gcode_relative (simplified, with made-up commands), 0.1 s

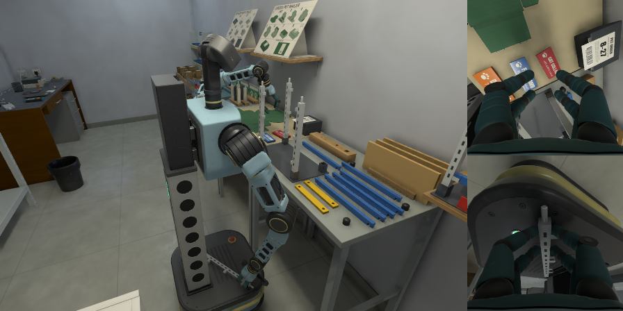R 97 -154 272, -19 33 -93, -87 -50 0, 15, tips 19 -16 131, 19 16 132, -19 16 131, -19 -15 131. L 452 280 942, 31 -1 -95, 89 -34 29, 32, tips 19 24 131, 19 -24 131, -19 -24 131, -19 23 131. Base. Camera -193 -855 1350, 31 83 -47, 93 -36 -3

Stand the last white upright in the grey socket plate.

T1 G91 G1 X0.0 Y0.0 Z0.0 A0.0 B0.0 C0.0 S0.4
T1 M100 (thumb) 0.0 7.2 -2.4
T1 M100 (index) 0.0 -9.9 -4.4
T1 M100 (middle) 0.0 -9.6 -4.1
T1 M100 (ring) 0.0 10.0 -4.1
T2 G91 G1 X0.0 Y0.0 Z0.0 A0.0 B0.0 C0.0 S31.8
